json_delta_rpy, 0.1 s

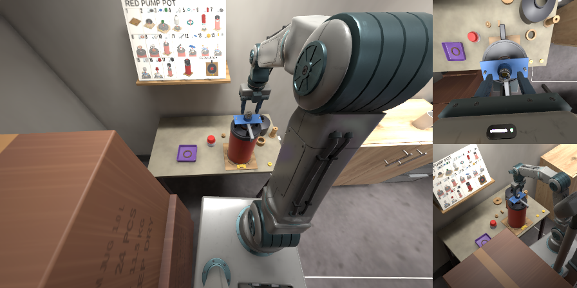R 496 23 1078, 0 0 -100, 11 -99 0, 54. Base. Head 2 54. Camera -4 153 1512, 58 2 -81, 4 -100 0

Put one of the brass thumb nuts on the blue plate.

{"arm": {"position": {"x": -1.3, "y": -5.0, "z": 6.9}, "rotation": {"roll": 0.0, "pitch": -0.1, "yaw": -0.5}}}
